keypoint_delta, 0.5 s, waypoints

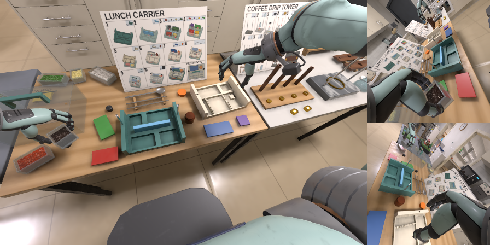R 172 295 332, 0 100 0, -90 0 44, 56, tips 12 5 105, 18 73 106, 3 73 105. L -318 360 165, -1 100 -1, -64 -1 -77, 43, tips 13 -9 104, 18 -65 105, 3 -65 105. Base. Camera 507, 6 86 50, 100 -6 0

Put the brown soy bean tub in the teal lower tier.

R501500500495500502503499498t500500500i499500500m500500500 L591475577537500503466499501t501485499i500509499m500506499 B500500500
